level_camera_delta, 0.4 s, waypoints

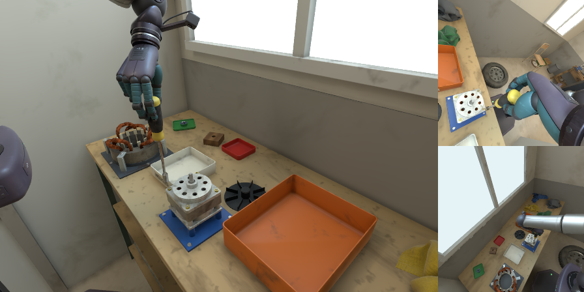R -156 207 508, 1 100 -1, -17 0 -99, 23, tips 15 28 125, 24 66 125, 6 66 125, -10 43 56, -22 42 51. Base. Camera 1360, -3 51 86, 100 5 0

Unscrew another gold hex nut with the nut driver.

R500513500500533501485t502519494i499491498m500492497r500499500l500500501 B500500500
